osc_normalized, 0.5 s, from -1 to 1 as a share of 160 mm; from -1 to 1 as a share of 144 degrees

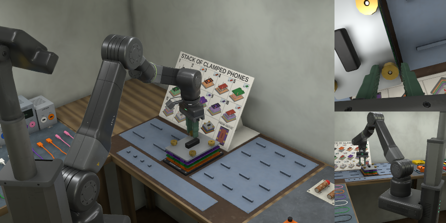R 597 -288 72, 0 0 -100, 79 61 0, 33. Camera -1004 -496 1038, 87 16 -47, 15 -99 -7

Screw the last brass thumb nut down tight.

[0.002, -0.003, -0.002, 0.000, 0.002, 0.095, 1.00]
